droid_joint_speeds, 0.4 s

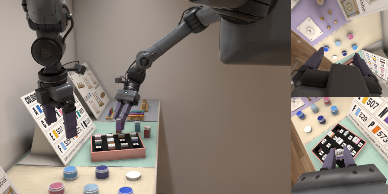R joints 78 56 -118 74 -26 36 -138, 531 -331 132, 14 64 -76, 98 -21 1, 27. L joints 105 40 -118 107 -58 7 -141, 483 167 265, 5 -19 -98, 88 -46 14, 94. Torso joints 626. Base. Camera 18 846 533, 31 -92 -24, -95 -32 -1

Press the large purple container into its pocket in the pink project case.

[0.23, -0.15, -0.37, 0.14, -0.11, 0.22, -0.45, 0.80, 0.00, 0.00, 0.00, 0.00, 0.00, 0.00, 0.00, 0.00, 0.002, 0.000, 0.000, 0.000]
